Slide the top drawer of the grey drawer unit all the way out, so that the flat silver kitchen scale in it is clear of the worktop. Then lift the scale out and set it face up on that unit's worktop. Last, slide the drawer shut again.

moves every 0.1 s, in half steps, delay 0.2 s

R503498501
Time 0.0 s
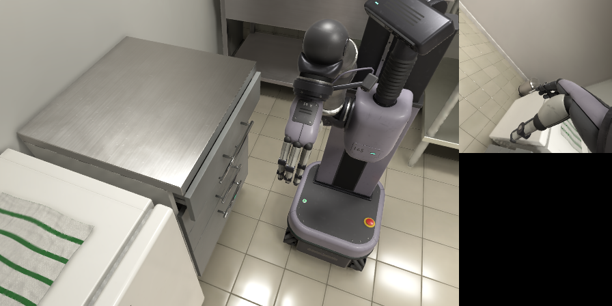C550 R528612340500600500459500409081t513490603i518589604m503590605r489590602e561616412

hold
Ri501500500r500491501
Rm501500500r500464495
Ri502500500m502500500r502447472
Rr502458456
Rr502482464
R502500499r501497483
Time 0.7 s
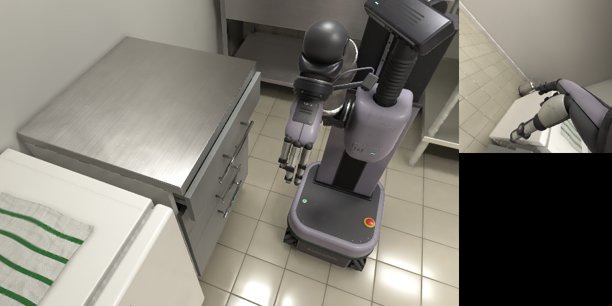C550 R528612340500600500459500409081t513490603i519589604m504590605r489552595e561616412

Rr500499494
Rr500500496
hold
hold
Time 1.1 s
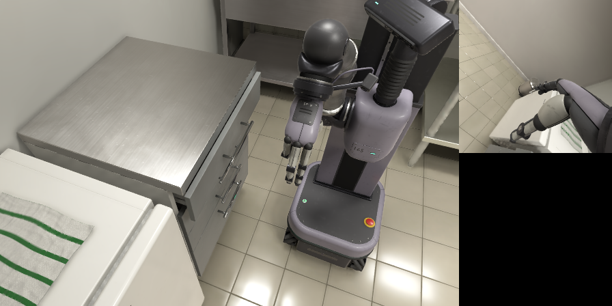C550 R528612340500600500459500409081t513489603i520589604m505590605r492533558e561616412

Rr500500499e508488507
Re513480512
Re515474517
R503500501e516472519
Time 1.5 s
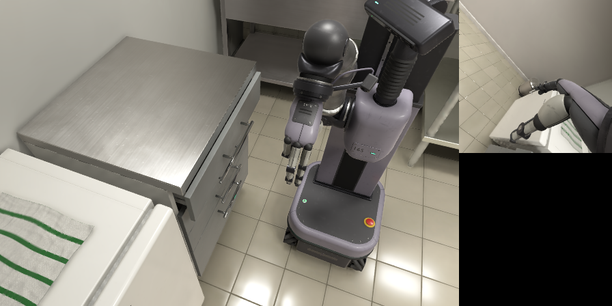C550 R528612340500600500459500409081t513489603i520589604m505590605r491534556e561616413

Re516468519
Re519464520
Re519462520
Re521458519
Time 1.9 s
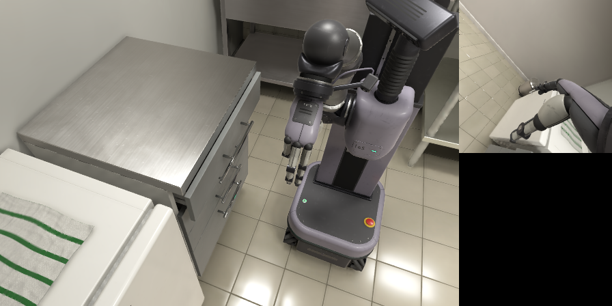C550 R528612340500600500459500409081t513489603i520589604m505590605r491534556e565610416

Re521456519
Re521454519
Re519452520
Re518450518
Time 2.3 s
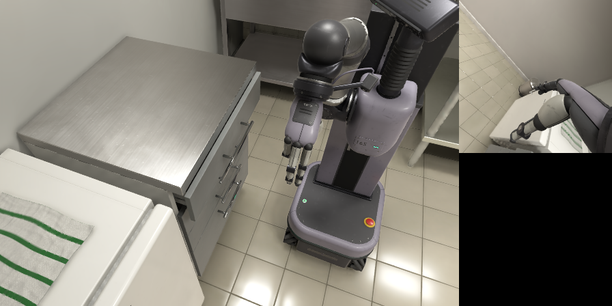C550 R528612340500600500459500409081t513489603i520589604m505590605r491534556e568603419

Re518446518
Re517446516
Re518444513
Re521444510
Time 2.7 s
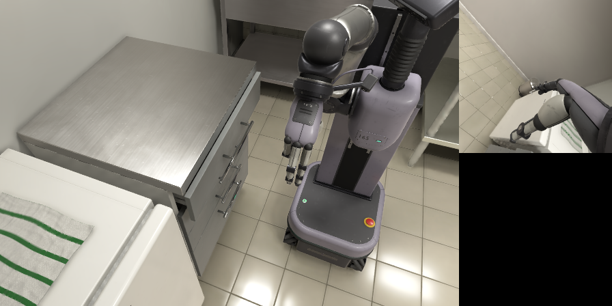C550 R528612340500600500459500409081t513489603i520589604m505590605r491534556e571594422

R502502499e528446502
Re535450494
Re537452488
Re532452488
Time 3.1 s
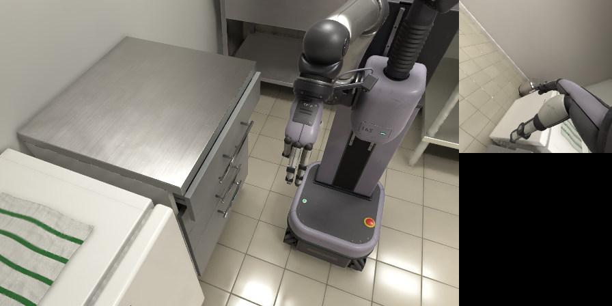C550 R528613340500600500459500409081t513489603i520589604m505590605r491534556e574587423

R501498502e527452491
Re521452492
Re517452494
Re512450496
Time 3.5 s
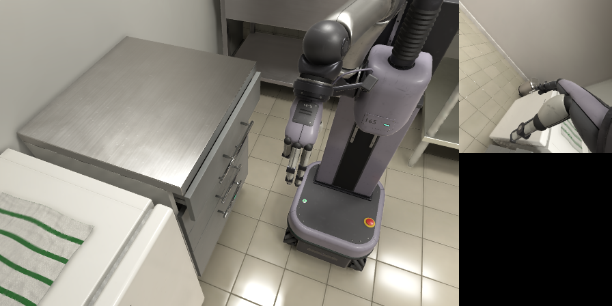C550 R528613340500600500459500409081t513489603i520589604m505590605r491534556e580577421

Re505448497
Re504448498
Re501448497
Re499448498
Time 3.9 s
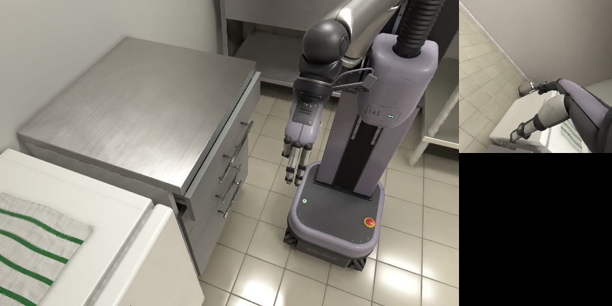C550 R528613340500600500459500409081t513489603i520589604m505590605r491534556e581571421

Re498448496
Re496448496
Re496448496
Re493448495
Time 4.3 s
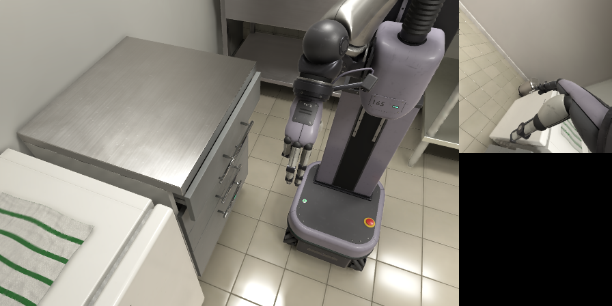C550 R528613340500600500459500409081t513489603i520589604m505590605r491534556e581562420

Re493448495
Re490448494
Re487448493
Re487448491
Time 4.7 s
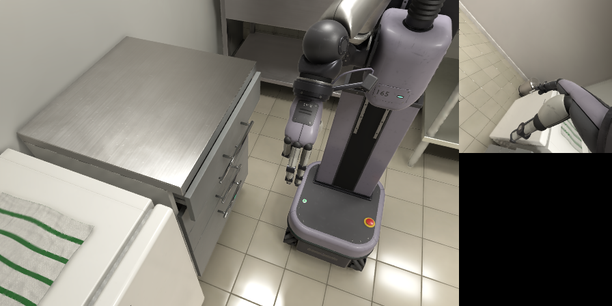C550 R528613340500600500459500409081t513489603i520589604m505590605r491534556e580553419

Re485448492
Re484448490
R503498501e482452491
Re482458491
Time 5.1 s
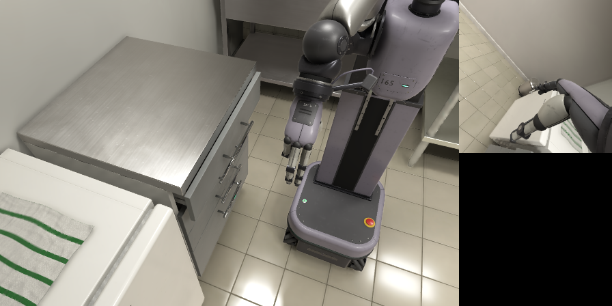C550 R528613340500600500459500409081t513489603i520589604m505590605r491534556e578545418

Re483464493
R502496499e486468494
Re486472494
Re487474493
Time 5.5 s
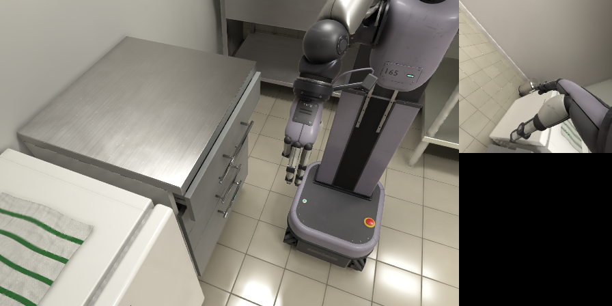C550 R528613340500600500459500409081t513489603i520589604m505590605r491534556e575537417

hold
Re491482496
hold
Re492486497
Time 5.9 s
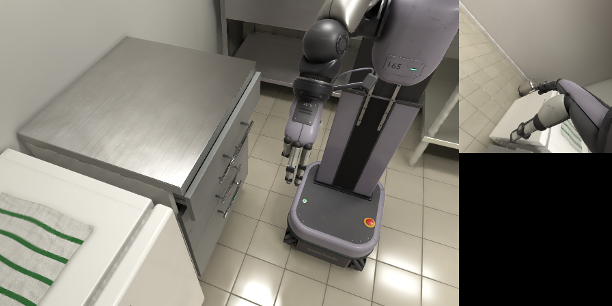C550 R528612340500600500459500409081t513489603i520589604m505590605r491534556e573533415

R503498501
hold
hold
hold
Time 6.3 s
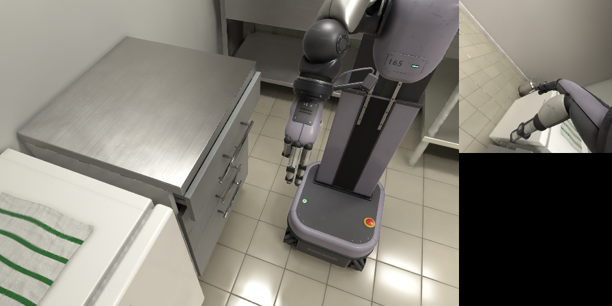C550 R528612340500600500459500409081t513489603i520589604m505590605r491534556e572531415

hold
R502502504502498499500
R504512507506496499500
R506526517513492498500e484500495
R508542525518490495500e474502493
R512558537524484495500e464504491
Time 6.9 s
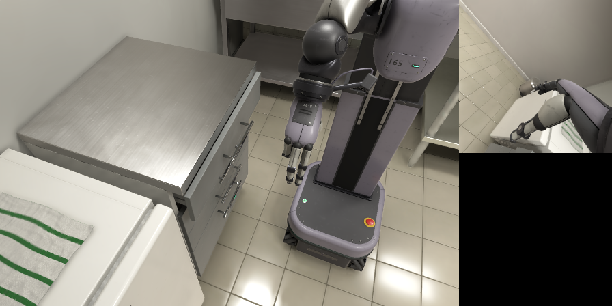C550 R528614341501600503461503408081t513489603i520589604m505590605r491534556e571531414

R515572548531480491500e456510488
R518582563538474490500e449514488
R520590575544472489500e441518485
R521596590547466487500e436522483
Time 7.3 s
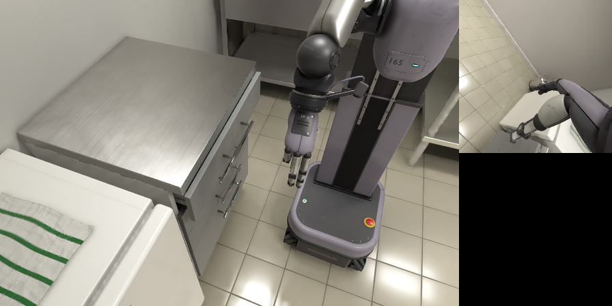C550 R530626349504598520471520406081t513489603i520589604m505590605r491534556e564532413

R520598602552462487500e428528482
R519598614555458486500e423536485
R516594622556454487500e418542488
R513590628556452487500e416548489
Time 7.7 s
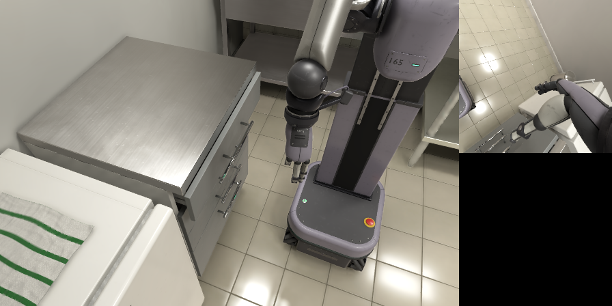C550 R533640364504590544490544411081t513489603i520589604m505590605r491534556e556535411

R506582631555448488500e415554491
R499576631551444490500e413560497
R491570628548442494500e413566501
R484566620542440495500e416570506
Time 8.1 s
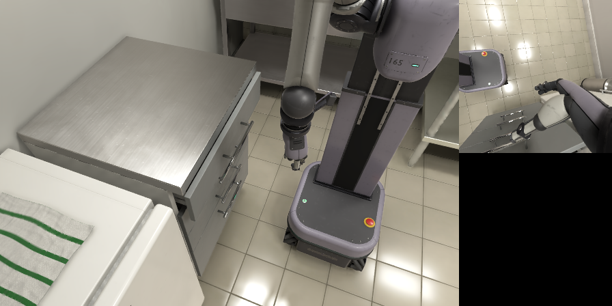C550 R534656389492569572520572434081t513489603i520589604m505590605r491534556e538545409

R479564609537440497500e420574511
R474560596529440499500e426576517
R471558584521440503500e431578523
R470556569513442504500e437576527
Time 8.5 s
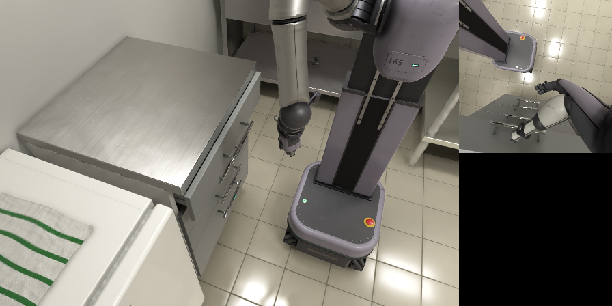C550 R531665406470553579539583459081t513489603i520589604m505590605r491534556e527554409

R472556555507446505500e442576531
R474554542501450506500e448572535
R478552531495454507500e454568539
R480546523488460508500e463564541
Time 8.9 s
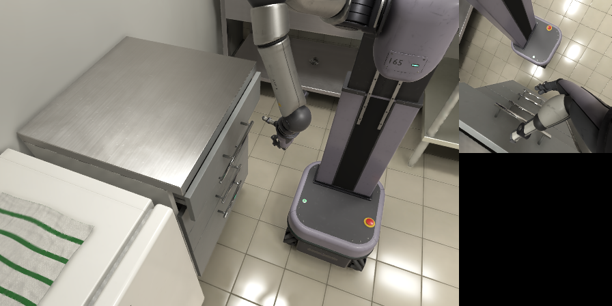C550 R525675418445546570547586480081t513489603i520589604m505590605r491534556e516567414

R485542514487464509500e464556545
R487536509484470508500e472552543
R490530503484474508500e478548540
R493524499484478508500e482538536
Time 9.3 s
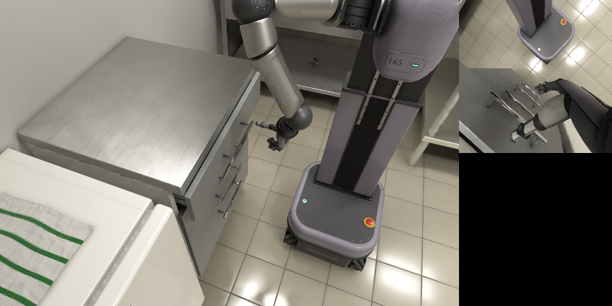C550 R521683421429546553547587487081t513489603i520589604m505590605r491534556e509578420

R495518498484482508500e487532531
R496514497486486507500e490526525
R498510496489490505500e492518520
R499506498493494504500e495514516
